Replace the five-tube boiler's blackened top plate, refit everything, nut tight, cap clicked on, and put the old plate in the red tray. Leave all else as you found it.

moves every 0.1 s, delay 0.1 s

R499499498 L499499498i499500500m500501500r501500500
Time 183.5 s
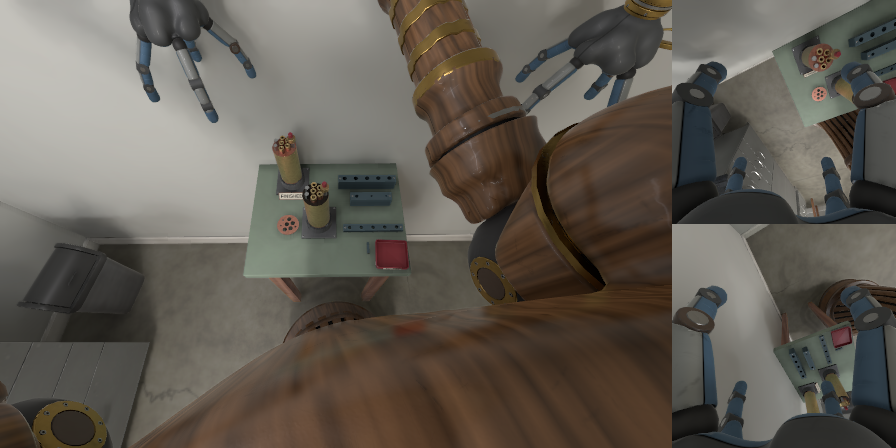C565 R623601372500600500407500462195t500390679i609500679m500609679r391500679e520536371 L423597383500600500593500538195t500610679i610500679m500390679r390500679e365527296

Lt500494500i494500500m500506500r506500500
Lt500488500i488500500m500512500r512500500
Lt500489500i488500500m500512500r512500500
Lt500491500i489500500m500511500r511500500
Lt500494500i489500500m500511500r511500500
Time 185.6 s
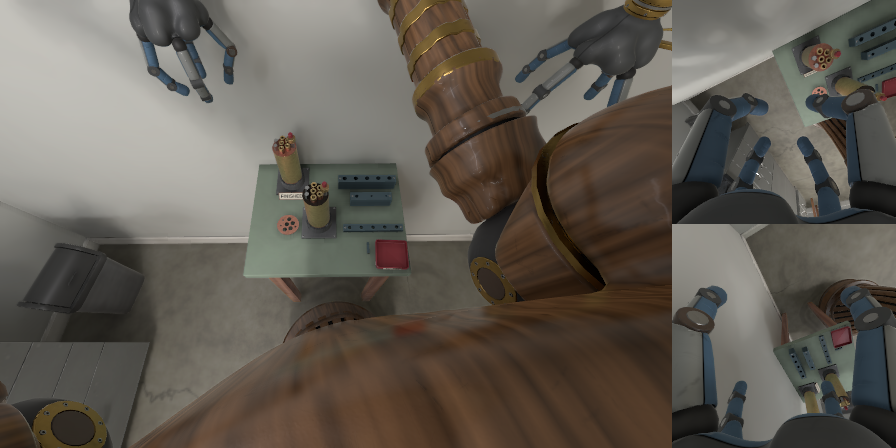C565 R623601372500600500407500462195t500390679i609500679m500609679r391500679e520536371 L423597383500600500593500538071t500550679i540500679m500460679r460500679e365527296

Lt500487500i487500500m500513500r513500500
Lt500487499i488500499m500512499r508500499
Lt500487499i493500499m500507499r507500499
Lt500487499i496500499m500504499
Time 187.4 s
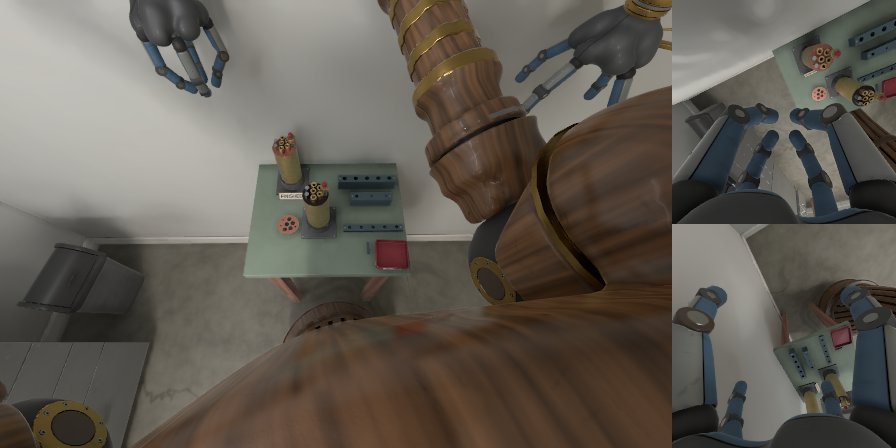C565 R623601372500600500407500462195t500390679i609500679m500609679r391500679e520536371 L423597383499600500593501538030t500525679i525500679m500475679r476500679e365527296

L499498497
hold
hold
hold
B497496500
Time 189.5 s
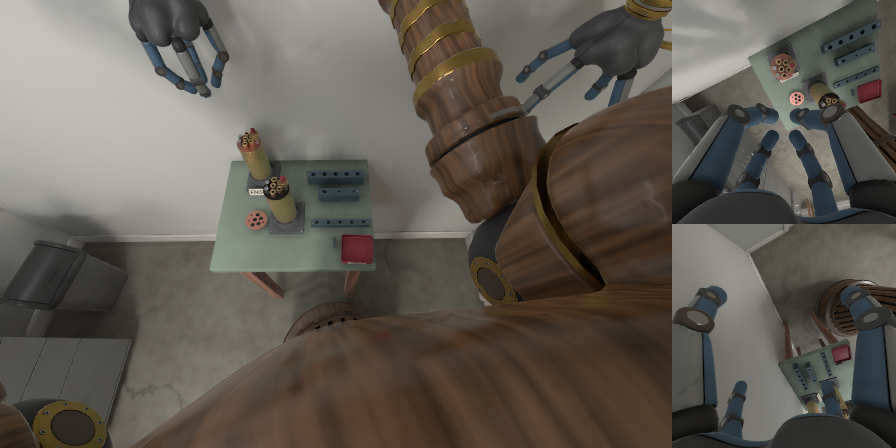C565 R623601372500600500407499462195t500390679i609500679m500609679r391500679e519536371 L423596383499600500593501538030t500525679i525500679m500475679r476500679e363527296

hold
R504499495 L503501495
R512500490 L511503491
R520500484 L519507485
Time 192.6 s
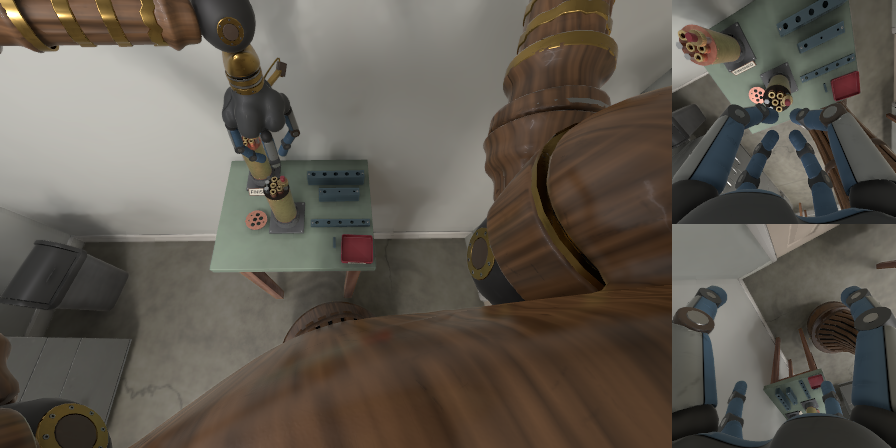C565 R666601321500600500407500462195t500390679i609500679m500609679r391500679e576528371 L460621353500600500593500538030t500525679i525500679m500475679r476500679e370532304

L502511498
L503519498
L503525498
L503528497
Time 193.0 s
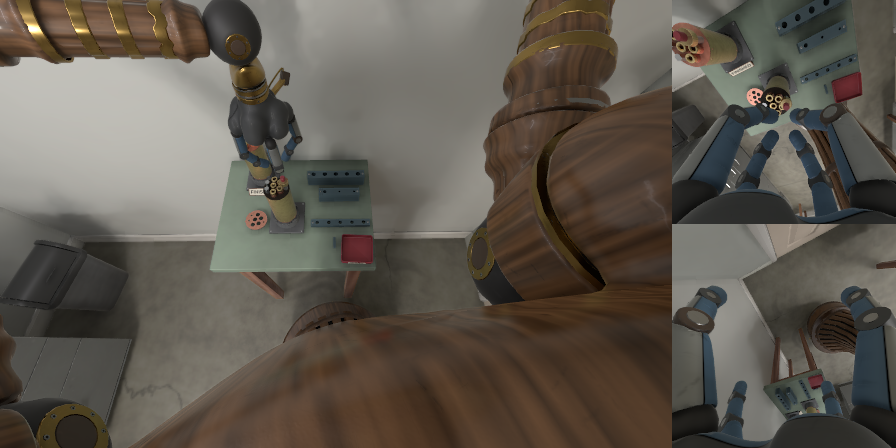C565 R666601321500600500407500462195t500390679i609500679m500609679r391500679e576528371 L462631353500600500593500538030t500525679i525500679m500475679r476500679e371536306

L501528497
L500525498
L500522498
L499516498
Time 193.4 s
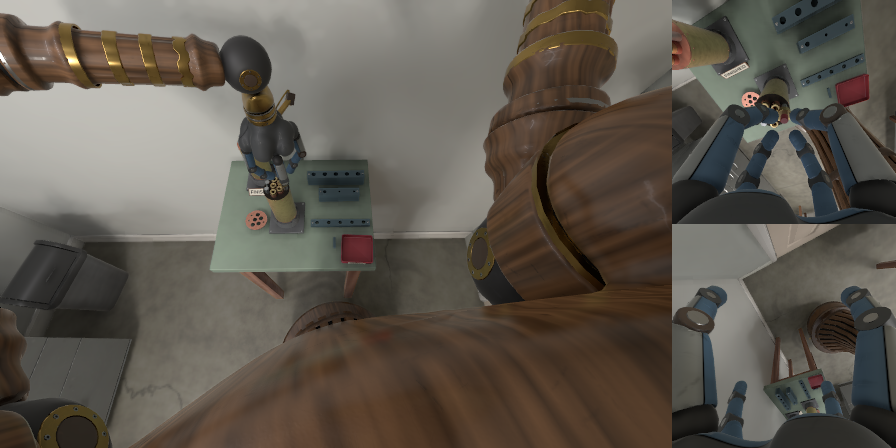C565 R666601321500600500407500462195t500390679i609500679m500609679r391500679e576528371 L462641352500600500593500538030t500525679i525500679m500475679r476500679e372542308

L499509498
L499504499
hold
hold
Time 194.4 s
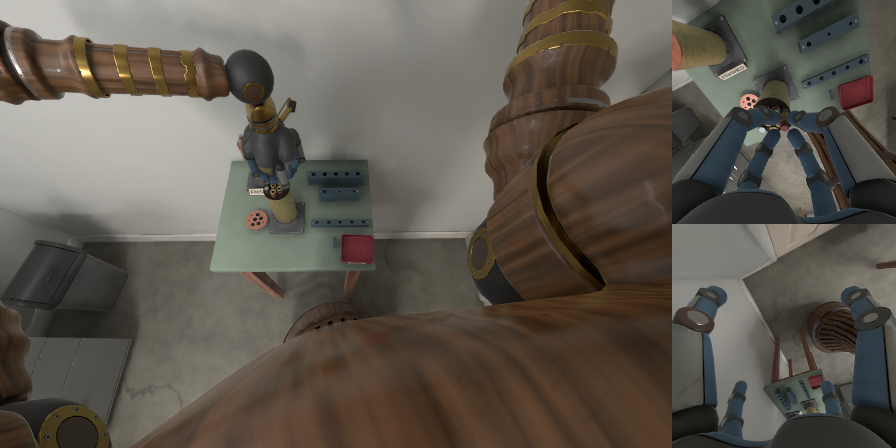C565 R666601321500600500407500462195t500390679i609500679m500609679r391500679e576528371 L462643353500600500593500538019t500519679i520500679m500480679r480500679e372544308

Lt500494500i495500500m500506500r506500500
Lt500494499i494500499m500506499r504500499
Lt500499499i494500500m500502499r501500499
Li497500500
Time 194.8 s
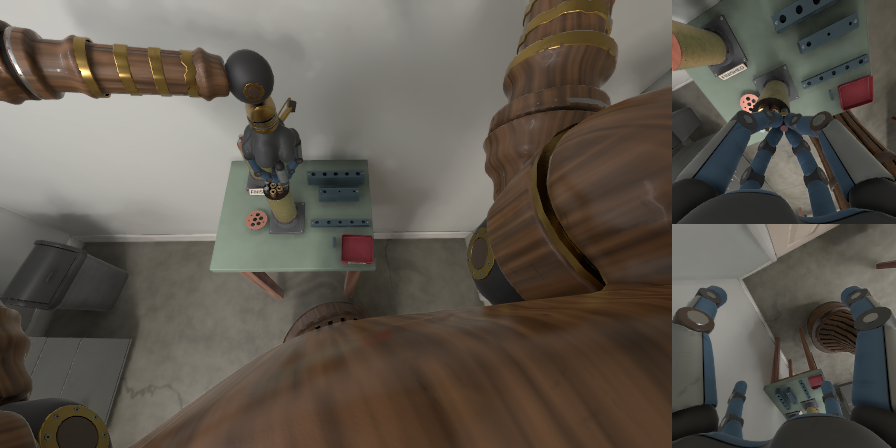C565 R666601321500600500407500462195t500390679i609500679m500609679r391500679e576528371 L462643353500600500593500538010t500514680i514500680m500484680r484500680e371544308

Lt500494497i495500497m500509496r509500496
Lt500490495i491500493m500514493r514500493
Lr514500493
Li490500494
hold
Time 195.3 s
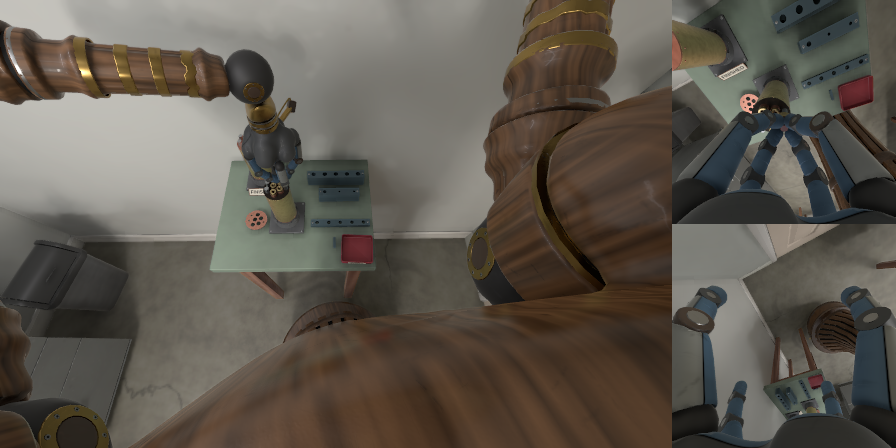C565 R666601321500600500407500462195t500390679i609500679m500609679r391500679e576528371 L462643353500600500593500538008t500513679i513500678m500485680r485500679e371544308

hold
Lt500486492i484500490m499520488r519500489
L499498498t500481488i476500484m499528481r527500482
L499494498t500480488i475500483m499529481r528500482
L500489498t500479487i473500482m499531479r530500480
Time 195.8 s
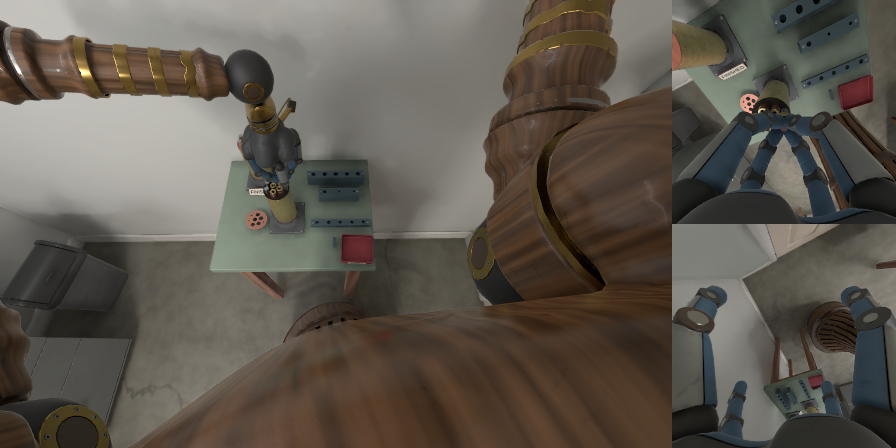C565 R666601321500600500407500462195t500390679i609500679m500609679r391500679e576528371 L462642352500600500593500538007t500513679i513500678m500486679r486500679e371544308

L500491498t500478486i472500481m499532478r531501479
hold
Li472499480m498532477
hold
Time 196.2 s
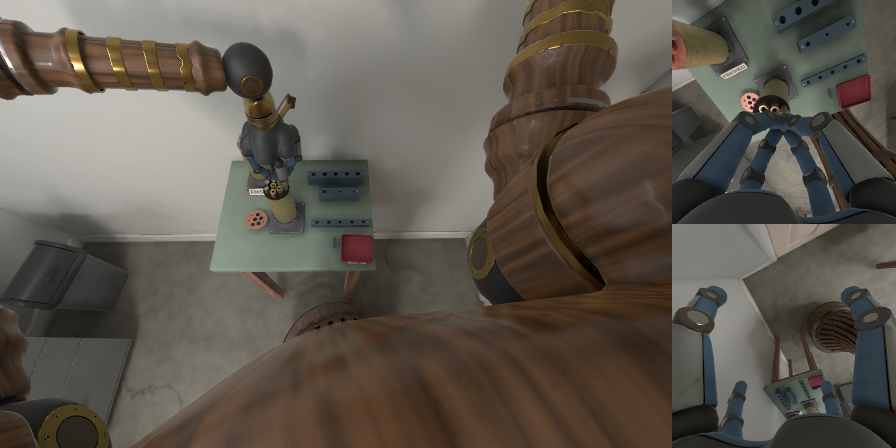C565 R666601321500600500407500462195t500390679i609500679m500609679r391500679e576528371 L462640352500600500593500538007t500512679i513501678m501486679r486499679e371542308

hold
hold
L499494498
L499488497500501500500i472498480m496532477r530503479
L501483490500504500500
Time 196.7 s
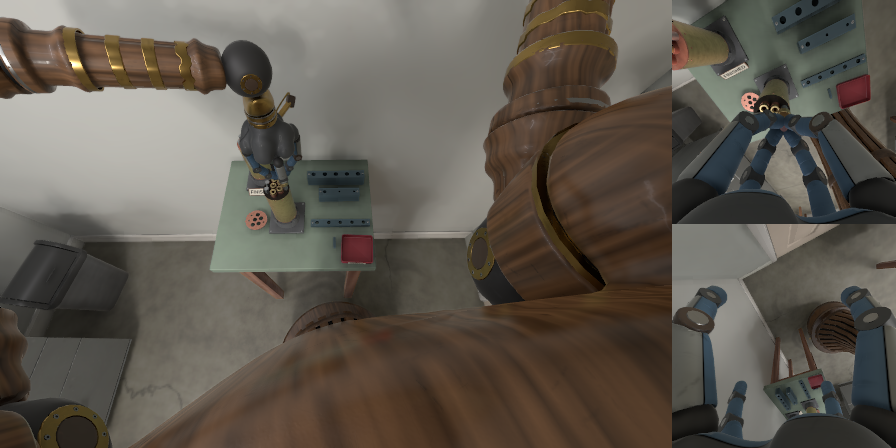C565 R666601321500600500407500462195t500390679i609500679m500609679r391500679e576528371 L462637352500600500593500536007t500512679i513501678m501486679r486499679e371541307

L503480480500507500500
L504477469500512500500
L505476461500516500500
L505478458500517500500t500476484i469498478m497535474r534503476
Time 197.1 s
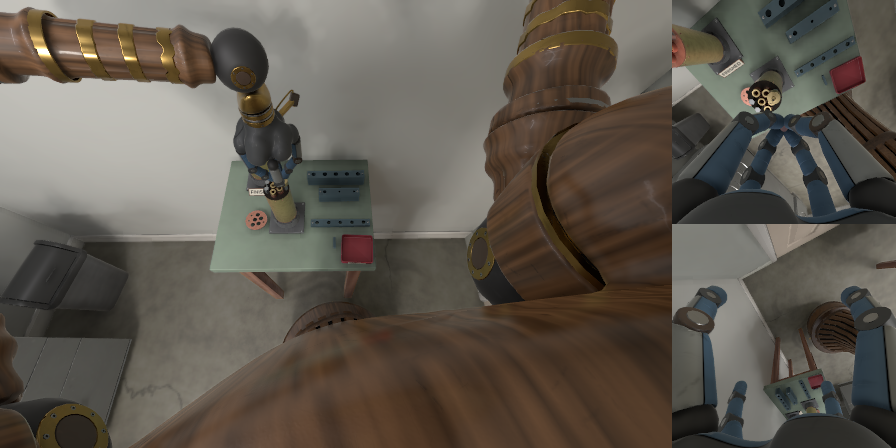C565 R666601321500600500407500462195t500390679i609500679m500609679r391500679e576528371 L464629340500600501598500521007t500512679i513500678m501486679r486499679e369535304

L506482460499517500500
L505490466499517500500
L504500471499517500500
L503512477499517500500
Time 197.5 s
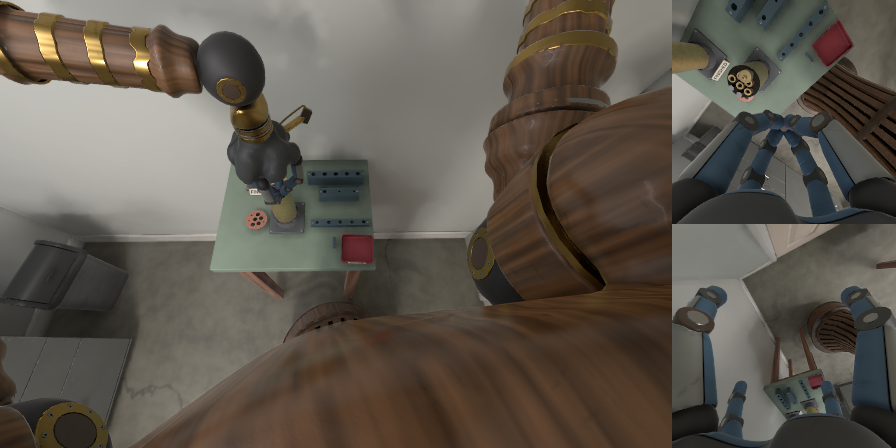C565 R666601322500600500407500462195t500390679i609500679m500609679r391500679e576528371 L467625325500600501600500492006t500512679i512500678m500486679r486500679e367532302

L502522483499517499500
L501533490499517499500
L500541494500517500500
L500546497500517500500
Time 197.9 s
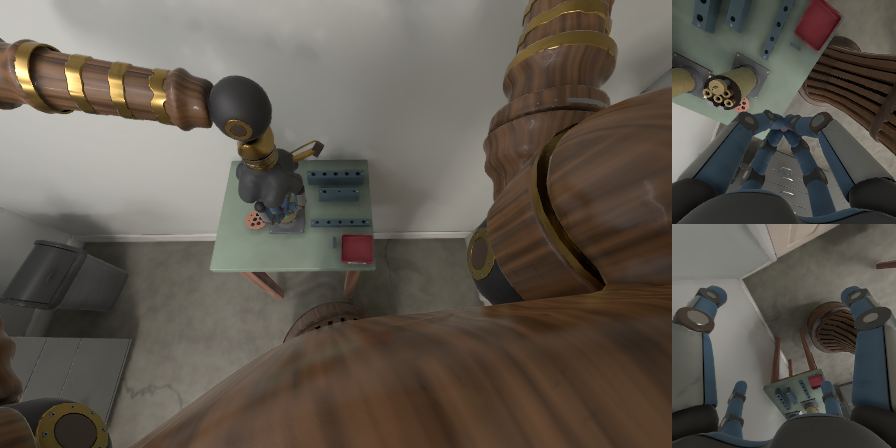C565 R666601322500600500407500462195t500390679i609500679m500609679r391500679e576528371 L467641321500600500594500466006t500512679i512500678m500486679r486500679e368541305

R500499498 L500548498500517500500
L499548499501517500500
L500548498501518500500
L500548498501518499500
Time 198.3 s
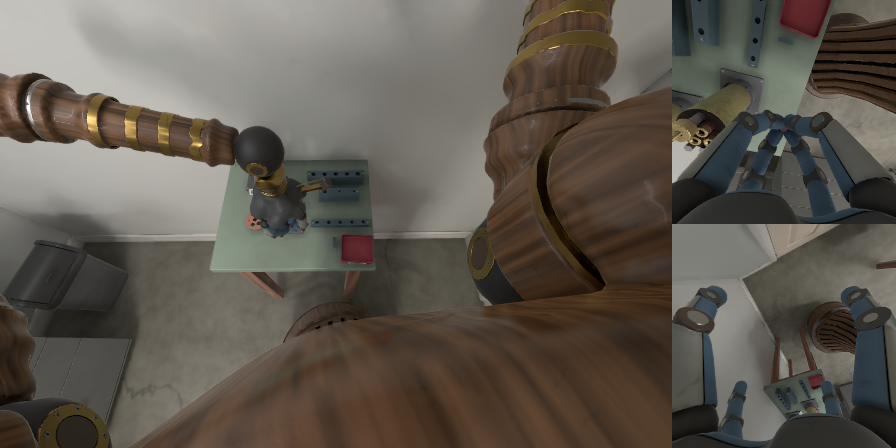C565 R666601321500600500407500462195t500390679i609500679m500609679r391500679e576528371 L468660321500600499583500445006t500512679i512500678m500486679r486500679e370554309

L499548499501517499500
L499549499501517500500
L500549498500517500500
L500547498500517500500
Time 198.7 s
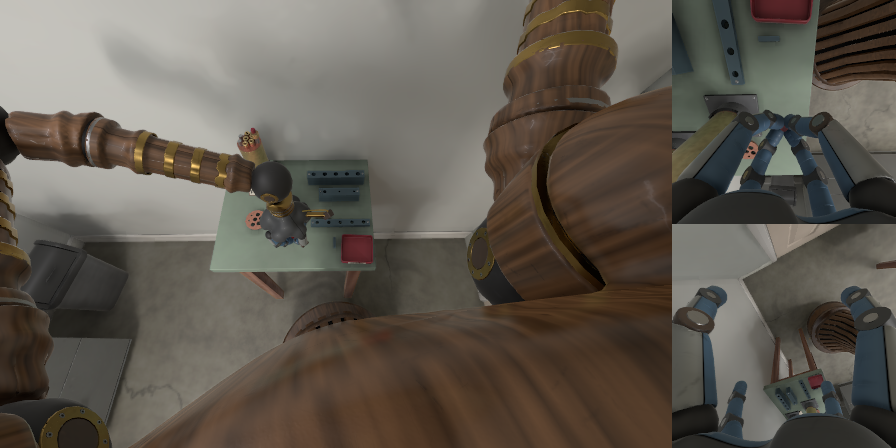C565 R666601321500600500407500462195t500390679i609500679m500609679r391500679e576528371 L468685321500600499564499423006t500512679i512500678m500486679r486500679e374567312

L499544499501516500500m496535474r534503475
L499537499501510499500
L500529498501505499500
L499519499
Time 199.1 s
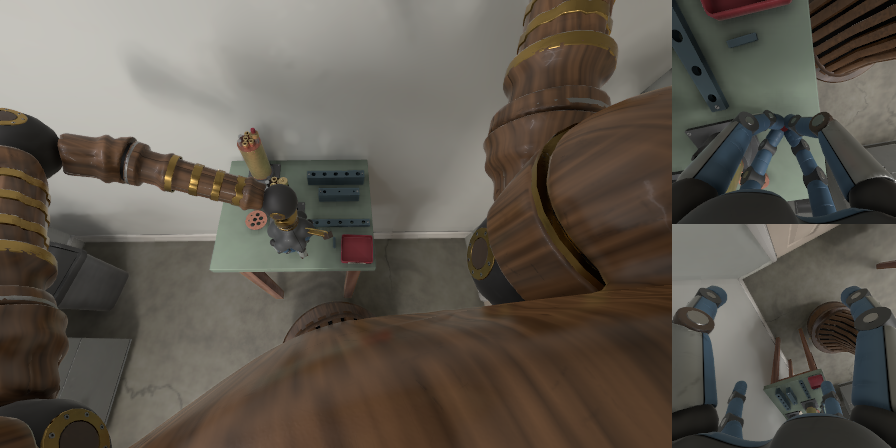C565 R666601321500600500407500462195t500390679i609500679m500609679r391500679e576528371 L468700321500600500552500415006t500512679i512500678m500486679r486500679e378576314

L499511498
L500507499
L500506499
hold
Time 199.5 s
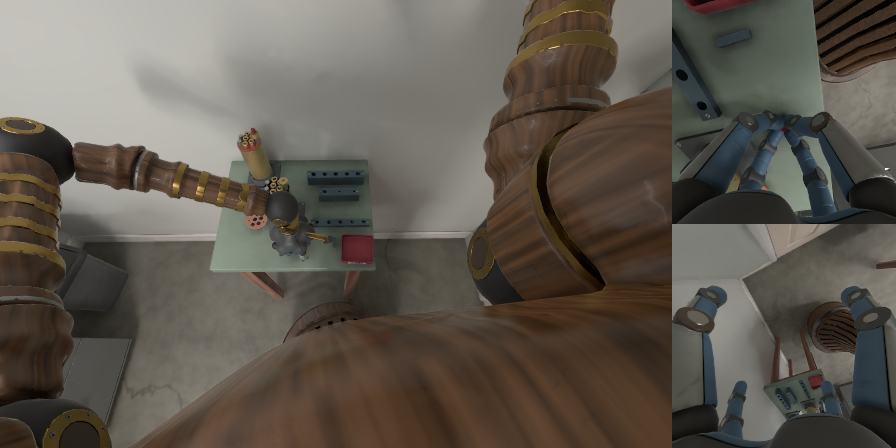C565 R666601321500600500407500462195t500390679i609500679m500609679r391500679e576528371 L468703321500600500552500415006t500512679i512500678m500486679r486500679e378579314

hold
Lt500481489i477498485m497527482r527502483
L499500498t500494497i492499496m499510495r510501495
Lt500501500i501500500m500499500r499500500
Lt500501500m500499500r499500500
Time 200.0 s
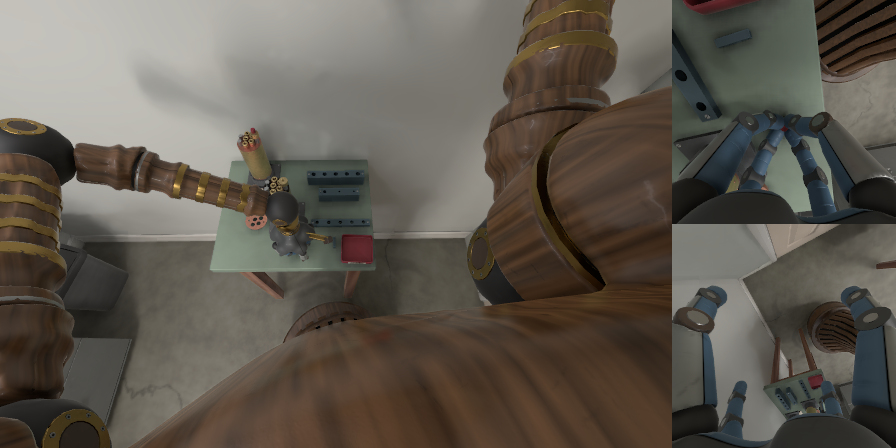C565 R666601322500600500407500462195t500390679i609500679m500609679r391500679e576528371 L468703321500600500552500415008t500513679i513500678m500486679r485500679e378579314

Lt500502499i501500499m500498499r498500499
Lt500502499i501500499m500498499r498500499
Lt500506499i505500499m499495499r495500499
Lt500513500i513500500m499488500r488500500
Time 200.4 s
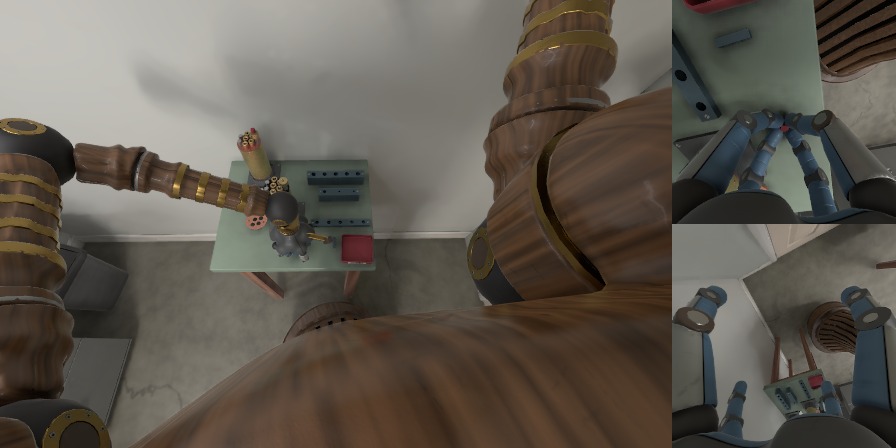C565 R666601321500600500407500462195t500390679i609500679m500609679r391500679e576528371 L468703321500600500552500415013t500516679i515500678m500483679r483500678e378579314

Lt500515500i513500501m500488500
Lt500513500i508500502m500493501r493500501
L500499499r498500501
Lt500501500i499500500m500501500r501500500
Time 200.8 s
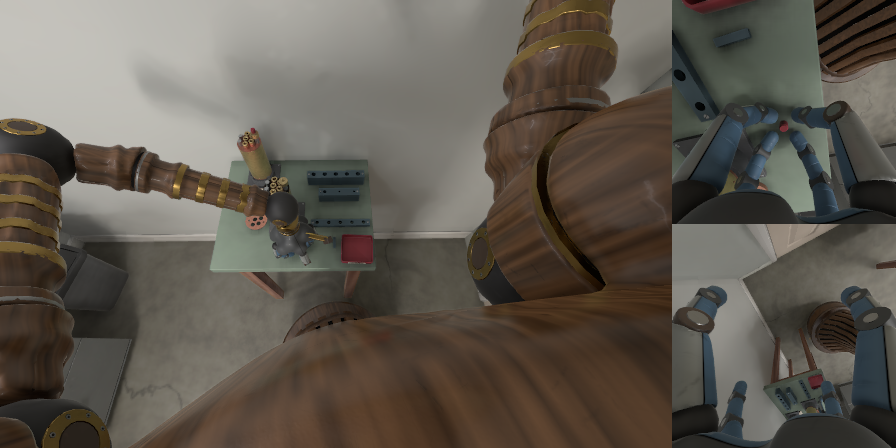C565 R666601321500600500407500462195t500390679i609500679m500609679r391500679e576528371 L468703321500600500552500415039t500531678i527500679m500473678r473500678e378579314

Lt500492498i493500496m500508496r508500496
Lt500487496i486500493m500514493r514500493
Lt500487495i485500492m500515492r516500492
L499500499t500503502i506500503m500494503r494500503
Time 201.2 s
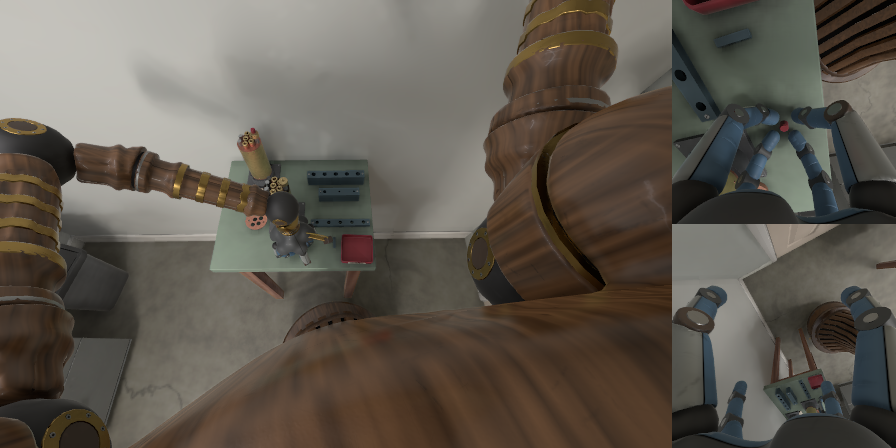C565 R666601321500600500407500462195t500390679i609500679m500609679r391500679e576528371 L468703321500600500552500415017t500521675i516500673m500485673r485500673e378579314

Lt500506503i507500504m500492504r492500504
Lt500506504i512500506m500488506r487500506
hold
Lt500500501
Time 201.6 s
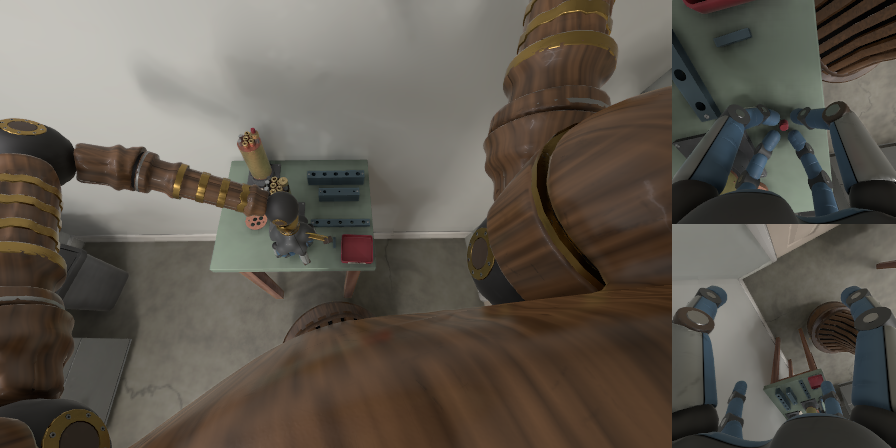C565 R666601321500600500407500462195t500390679i609500679m500609679r391500679e576528371 L468703321500600500552500415031t500527678i524500678m500476678r476500678e378579314

L500497499i500499500m501500500r501500500
L500492499t500496498i493500497m500506497r507500497
L500483499500502500500t500492496i487500494m500512494r513500494
L499473499500505500500t500491496i486500494m500514494r513500494
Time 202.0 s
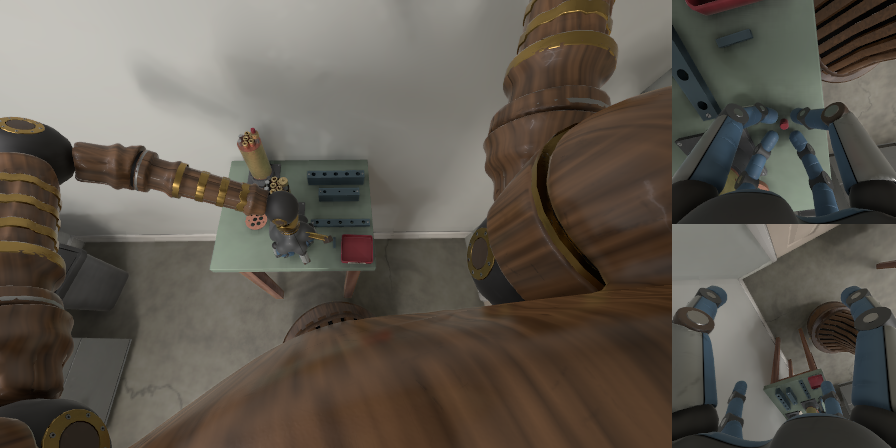C565 R666601321500600500407500462195t500390679i609500679m500609679r391500679e576528371 L468700321500600500551500414024t500523677i520500676m500479676r480500676e378576314

L499464499500509500500t500502501i503500502m500497502r497500502e497472501
L500459498500513500500t500506503i510500505m500491505r490500505e498467501
Re498502501 L500457500500516500500m500489505e499462500
L499457501500518500500t500503502e499460499
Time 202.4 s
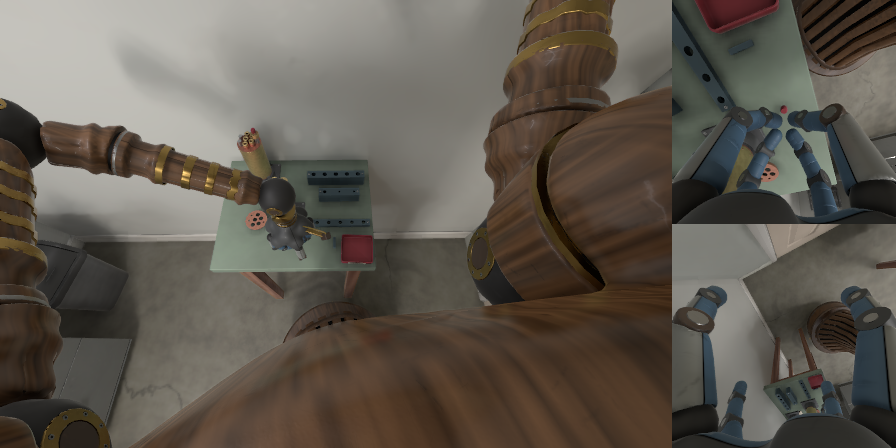C565 R666601321500600500407500462195t500390679i609500679m500609679r391500679e576528371 L468685321500600500538500408027t500524678i522500677m500478677r478500677e376561314

L499457503499518500500e498461497
L498458507499517500500
L497460511500517500500
L497461515500517500500
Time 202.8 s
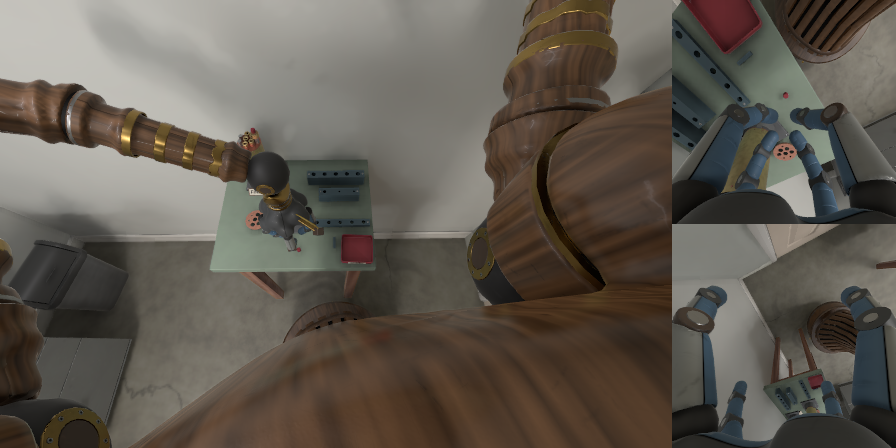C565 R666601321500600500407500462195t500390679i609500679m500609679r391500679e576528371 L467666324501600500512500401032t500526679i525500679m500474679r475500679e375545312

L497462518500517500500
L496463521500517500500
L495463522500518500500
L495463522500518500500
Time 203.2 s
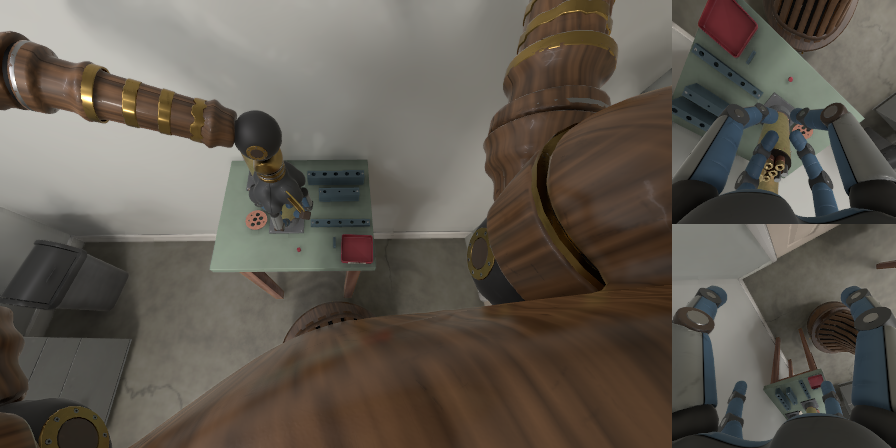C565 R666601321500600500407500462195t500390679i609500679m500609679r391500679e576528371 L465648334501600500482500402032t500526679i525500679m500474679r475500679e374533307

L495463522500517500500
L495464522500517501500
L495464521500517501500
L496465521500516500500e496506499
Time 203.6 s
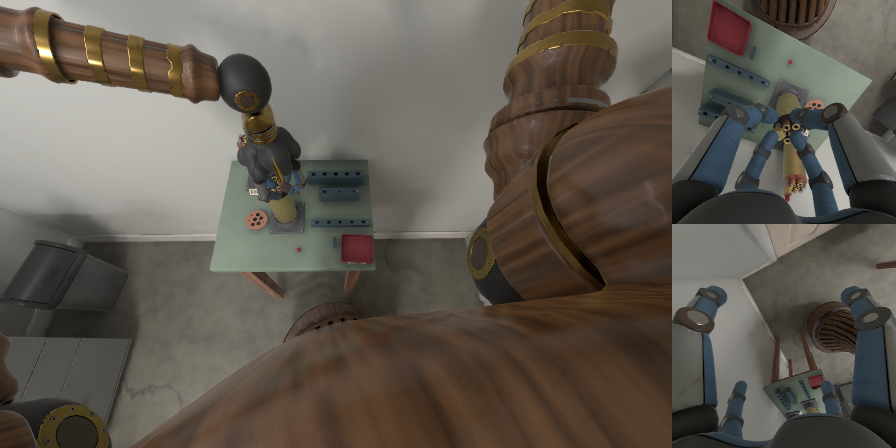C565 R666601321500600500407500462195t500390679i609500679m500609679r391500679e576528371 L464632344500600500457500410032t500526679i525500679m500474679r475500679e373527304

L496470519500516500500e494515501
L496480516500516500500e498511503
L497493512501515500500
L498508507501515500500
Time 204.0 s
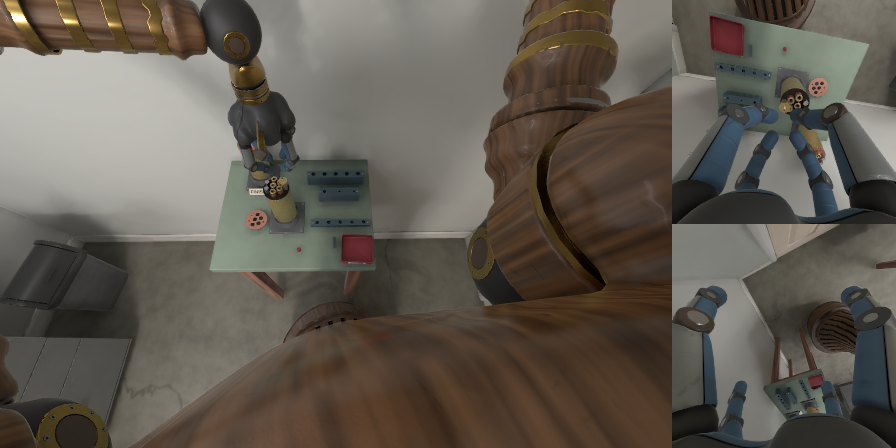C565 R666601321500600500407500462195t500390679i609500679m500609679r391500679e576528371 L462623352501600500436500423032t500526679i525500679m500474679r475500679e371531304

L499521503500514500500
L500529500500513500500
L500528499501511500500
L499519498501507500500
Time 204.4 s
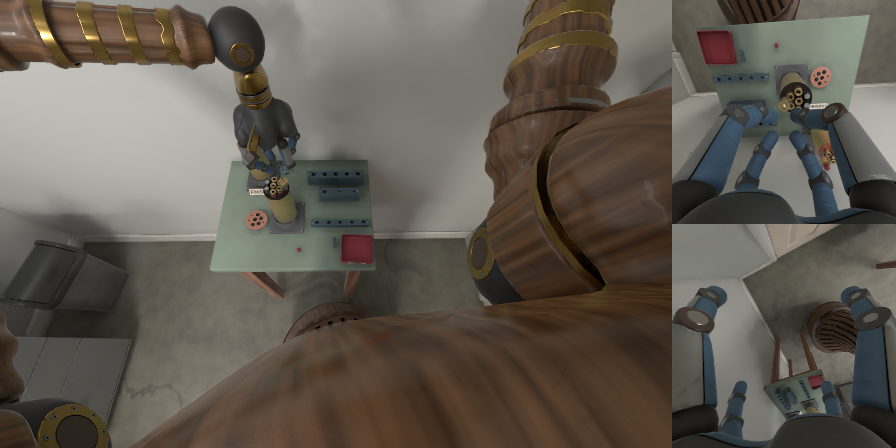C565 R666601321500600500407500462195t500390679i609500679m500609679r391500679e576528371 L462634353501600499422500437032t500526679i525500679m500474679r475500679e371539307

L499510498
hold
hold
L499499498
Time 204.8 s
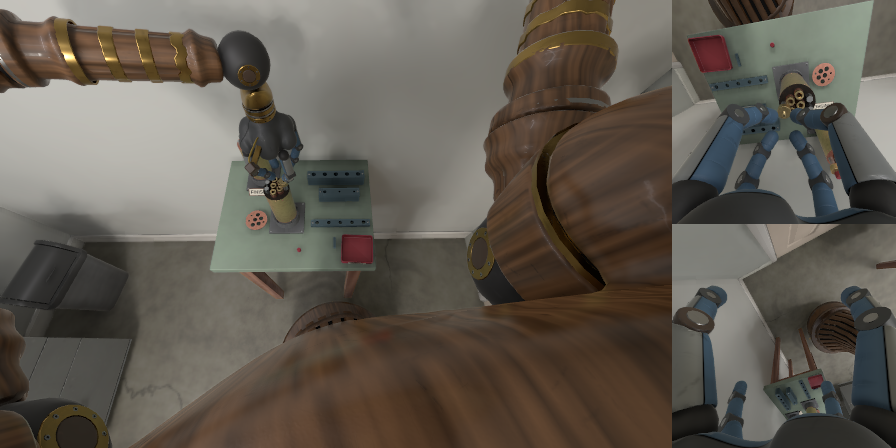C565 R666601321500600500407500462195t500390679i609500679m500609679r391500679e576528371 L462637353500600500421500439032t500526679i525500679m500474679r475500679e371540307

hold
hold
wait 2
L499502498
L499507497
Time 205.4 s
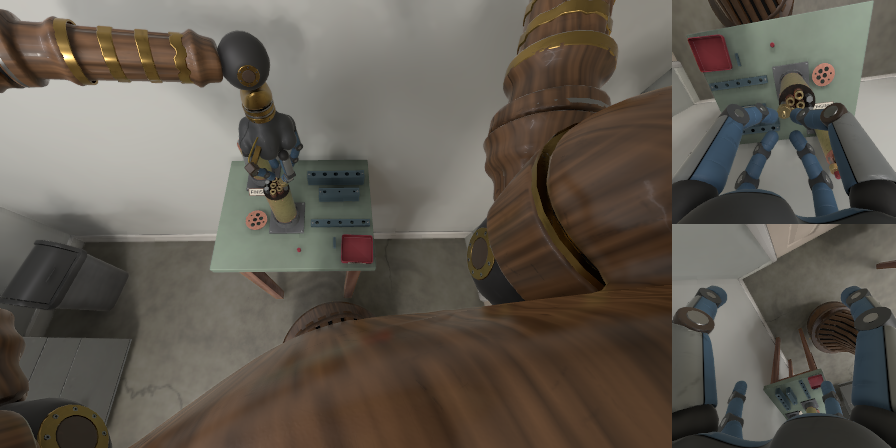C565 R666601321500600500407500462195t500390679i609500679m500609679r391500679e576528371 L462637353500600500421500439032t500526679i525500679m500474679r475500679e371540307

L499514497
L499518497
L500517497
L500514498
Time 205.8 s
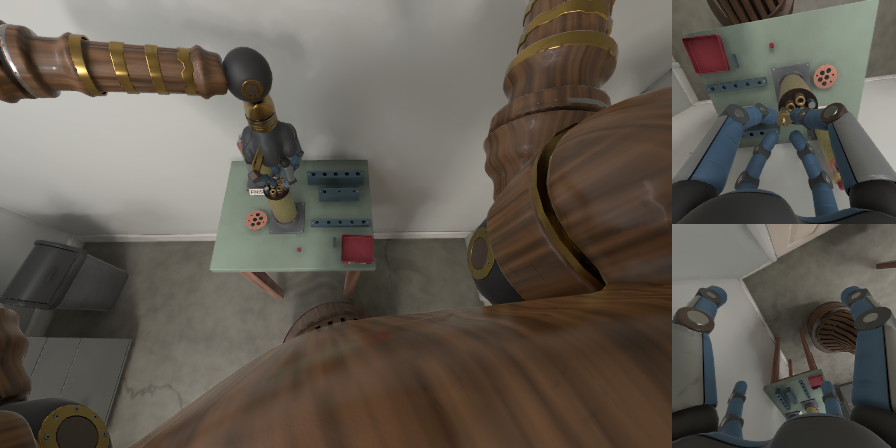C565 R666601321500600500407500462195t500390679i609500679m500609679r391500679e576528371 L462645352500600500421500439032t500526679i525500679m500474679r475500679e371544308

L499510498
L499506498
hold
hold
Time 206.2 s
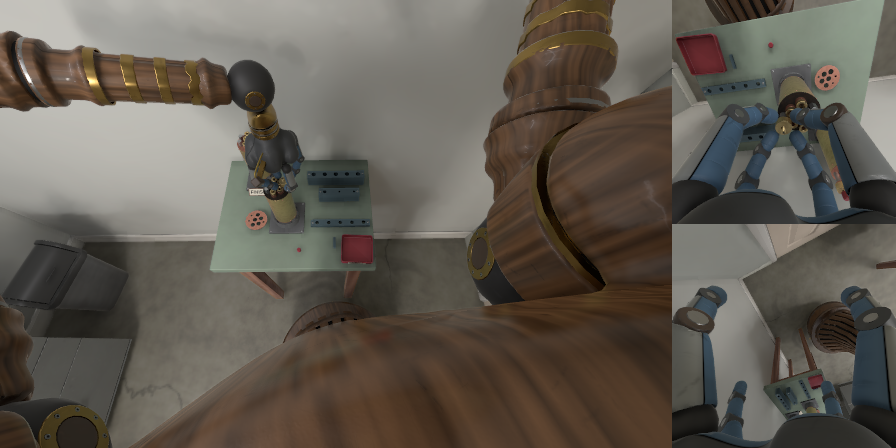C565 R666601321500600500407500462195t500390679i609500679m500609679r391500679e576528371 L462647352500600500421500439032t500526679i525500679m500474679r475500679e371546309

hold
L500500499t500494500i496500500m500504500r504500500
L500500499500498500500
Lt500494500i495500500m500505500r505500500
L499499498500498500500t500494500i495500500m500505500r505500500
L499499498500497500500t500499499i495500500m500501500r505500500
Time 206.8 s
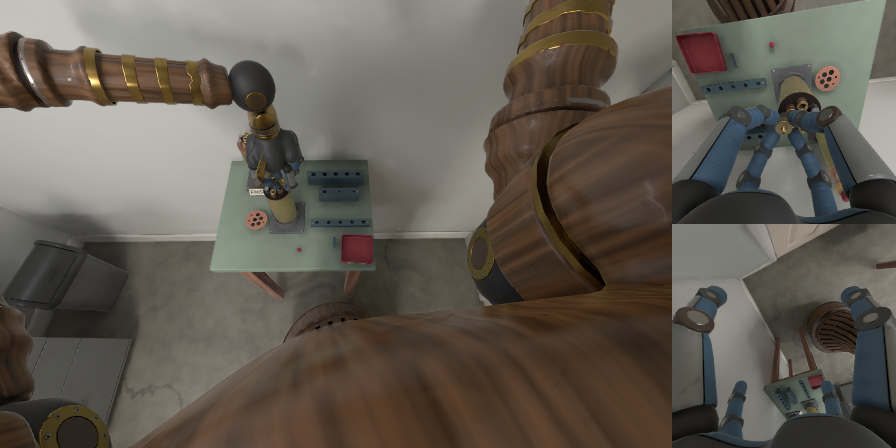C565 R666601321500600500407500462195t500390679i609500679m500609679r391500679e576528371 L462647352500600500422500437023t500520679i521500679m500478679r478500679e372546309

Lt500496498i496500498m500505498r504500498
L499500499501498500500t500491495i488500493m500513493r512501493
L499500499501496500500t500486492i482500488m500520488r519501488
L499499498500489500500t500486492i480500488m499521488r520501488
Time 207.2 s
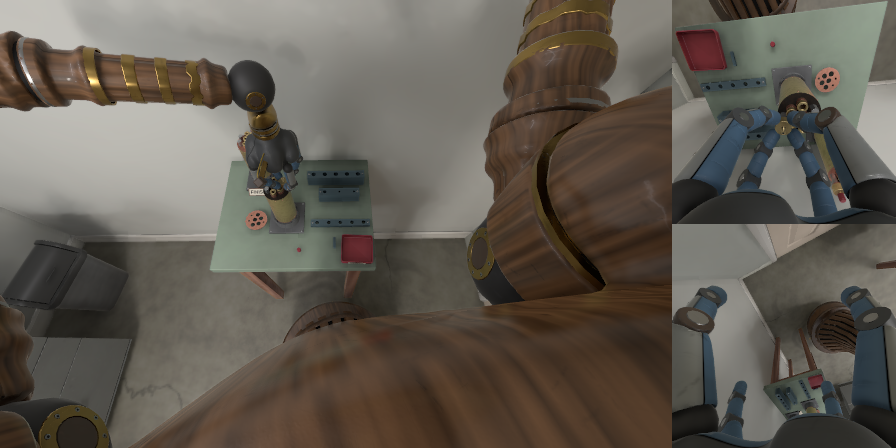C565 R666601321500600500407500462195t500390679i609500679m500609679r391500679e576528371 L462648352500600500425500433020t500519679i520501679m501479679r480500678e371546309

L500499498500480500500t500486492i480499488
L500498498500470500500
L500498498500461500500t500489494i484497491m497517490r516502491
L499499499500457500500t500491495i487496493m495514493r512503493
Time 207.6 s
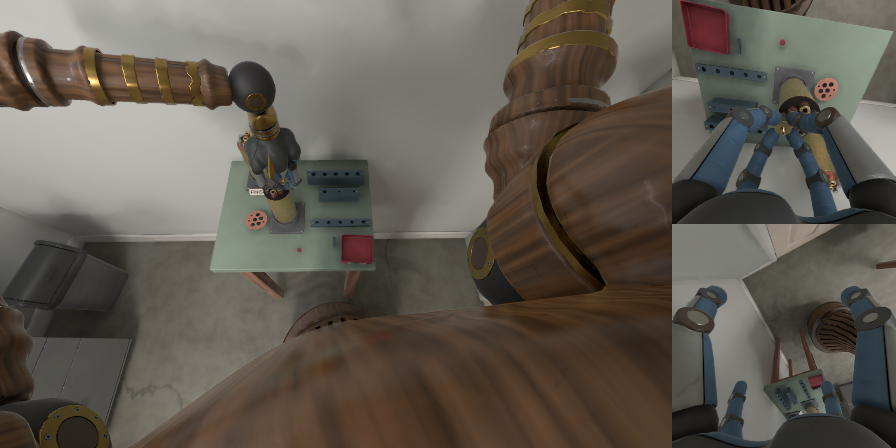C565 R666601321500600500407500462195t500390679i609500679m500609679r391500679e576528371 L462648352500600500460500408019t500518679i520503678m503479678r481498678e372545309

L499498499500456500500i486493492m494514492r512504493
L499498499500456500500m493514492r512505493
L499499499500457500500t500489494i484496491m496516491r515503492
L499499499500465500500t500488493i483499490m500518490r518500490
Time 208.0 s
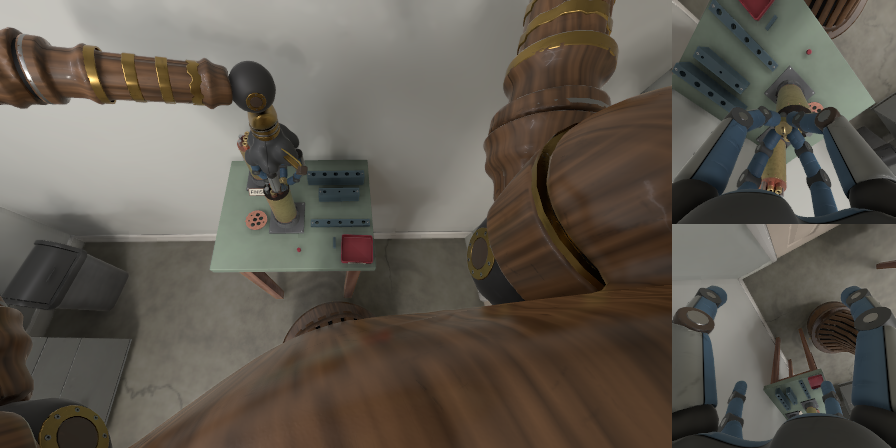C565 R666601321500600500407500462195t500390679i609500679m500609679r391500679e576528371 L462648352500600500525500403020t500518679i519498678m497479678r480502678e372544309

L499498498500475500500t500487493i482501490m502520489r520498489
L499498498500487500500
Lm502520489
hold
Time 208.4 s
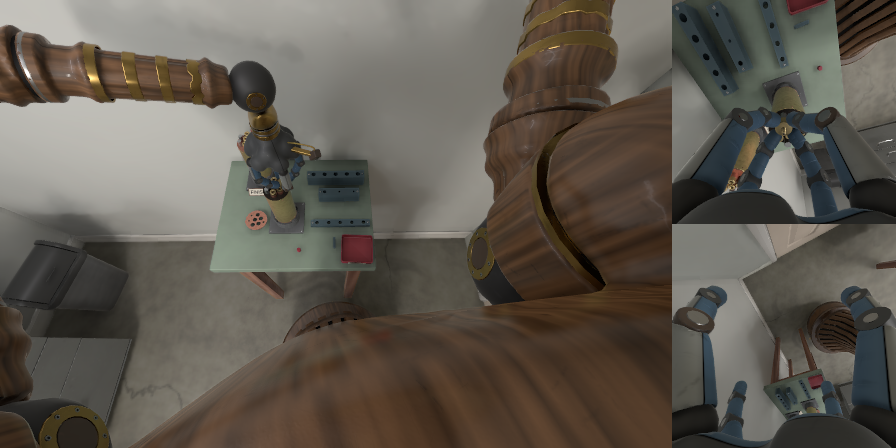C565 R666601321500600500407500462195t500390679i609500679m500609679r391500679e576528371 L462648352500600499547499412019t500518678i519499678m498479678r480501678e372544309

hold
L499499498501489500500
L499499498500476500500
L499498499500465500500
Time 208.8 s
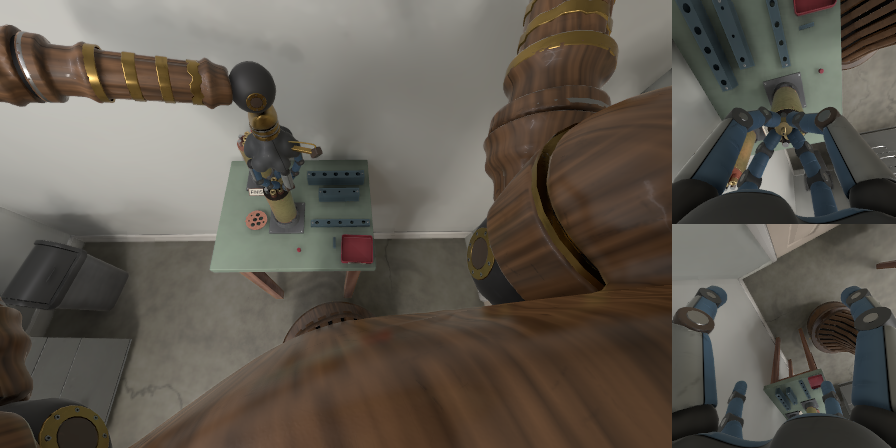C565 R666601321500600500407500462195t500390679i609500679m500609679r391500679e576528371 L462648352500600500566500425019t500518678i519499678m499479678r480501678e372544309

L499498499500458500500
L499499498500455500500i482501490m502520489r520498489
L499499498500454500500
L499498498500453500500
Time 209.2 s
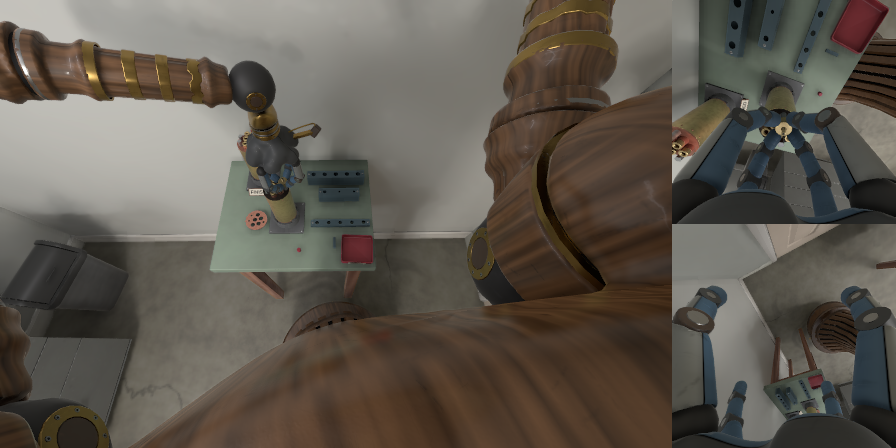C565 R666601321500600500407500462195t500390679i609500679m500609679r391500679e576528371 L462648352500600500599500484019t500518678i519500678m500479678r480500678e373542309

L499499498500453500500
L499499498500454500500
L499499498500454501500
L499499498500454501500
